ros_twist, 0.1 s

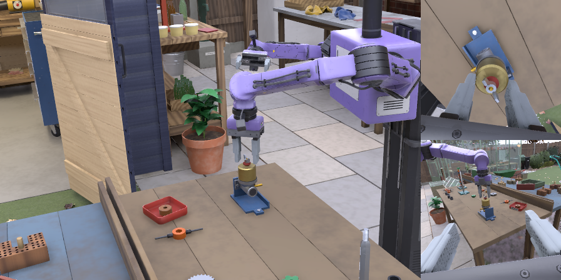R 397 -253 1060, 33 94 -7, 94 -33 11, 94. L 537 277 925, 0 0 -100, 87 -49 0, 43. Camera 822 1690 1543, -12 -93 -36, -99 15 -6

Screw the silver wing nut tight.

right_twist: {linear: {x: 0.000, y: 0.000, z: 0.000}, angular: {x: 0.00, y: 0.00, z: 0.00}}
right_gripper: {position: 0.094}
left_twist: {linear: {x: -0.001, y: 0.001, z: -0.005}, angular: {x: 0.00, y: 0.00, z: 0.02}}
left_gripper: {position: 0.006}
